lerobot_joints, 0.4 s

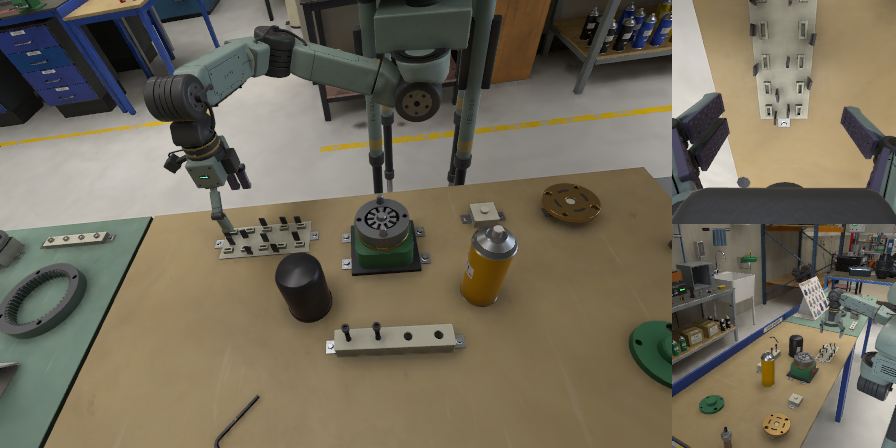R joints 90 110 -78 90 -70 102 82, 614 -345 121, 0 0 -100, 98 20 0, 111. Torso joints 554. Base. Camera 1030 45 600, -61 -26 -75, -22 96 -15
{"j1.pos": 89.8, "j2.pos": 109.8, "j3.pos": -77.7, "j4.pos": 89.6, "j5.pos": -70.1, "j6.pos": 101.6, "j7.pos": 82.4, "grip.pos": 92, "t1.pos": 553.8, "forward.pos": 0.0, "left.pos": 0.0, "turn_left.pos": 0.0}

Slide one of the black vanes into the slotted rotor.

{"j1.pos": 91.3, "j2.pos": 109.6, "j3.pos": -77.1, "j4.pos": 104.8, "j5.pos": -67.8, "j6.pos": 96.6, "j7.pos": 97.2, "grip.pos": 49, "t1.pos": 553.8, "forward.pos": 0.0, "left.pos": -0.2, "turn_left.pos": 0.0}
